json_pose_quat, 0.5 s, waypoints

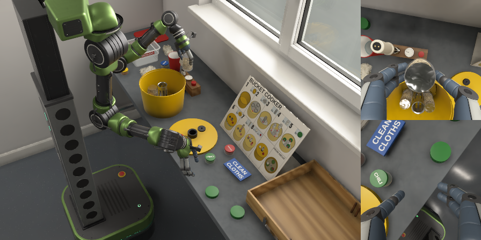R 312 -468 865, 25 -27 -93, -75 -66 -1, 66, tips 0 -42 146, 12 41 147, -12 41 147. L 566 43 1036, 24 2 -97, 6 -100 -1, 48, tips 0 32 145, 12 -34 146, -12 -33 146. Base. Camera -252 -1405 2152, 35 65 -68, 88 -48 -1
{"right": {"position": [0.312, -0.468, 0.865], "rotation": [0.072, 0.895, -0.406, 0.171], "gripper": 0.066, "thumb": [0.000, -0.042, 0.146], "index": [0.012, 0.041, 0.147], "middle": [-0.012, 0.041, 0.147]}, "left": {"position": [0.566, 0.043, 1.036], "rotation": [0.007, -0.992, -0.030, -0.123], "gripper": 0.048, "thumb": [0.000, 0.032, 0.145], "index": [0.012, -0.034, 0.146], "middle": [-0.012, -0.033, 0.146]}, "base": [0.000, 0.000, 0.000]}

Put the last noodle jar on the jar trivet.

{"left": {"position": [0.476, 0.023, 1.016], "rotation": [0.007, -0.992, -0.035, -0.118], "gripper": 0.034, "thumb": [0.000, 0.019, 0.142], "index": [0.012, -0.022, 0.145], "middle": [-0.012, -0.024, 0.145]}}
